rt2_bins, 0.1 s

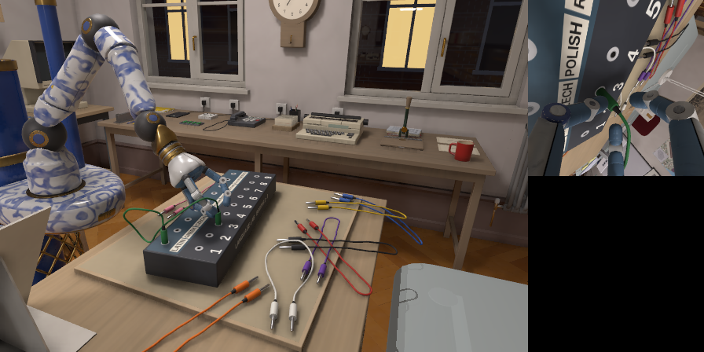R 644 29 113, 73 0 -68, 68 0 73, 35, tips 0 -19 146, 24 13 147, -26 14 146. Base. Camera 1095 -557 478, -45 82 -36, 87 49 1

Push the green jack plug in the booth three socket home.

0 121 128 133 128 128 128 196 128 128 128 128 128 128 130 127 128 128 128 128
